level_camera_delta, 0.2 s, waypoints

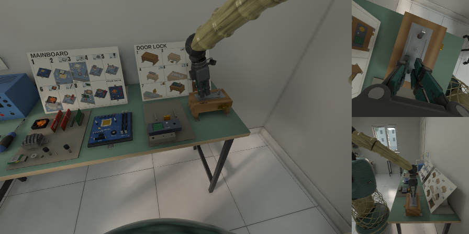R 138 428 647, 25 97 5, 25 -1 -97, 14. Camera 1343, 0 68 74, 100 0 0

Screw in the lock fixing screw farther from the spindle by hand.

R498501507500442501500
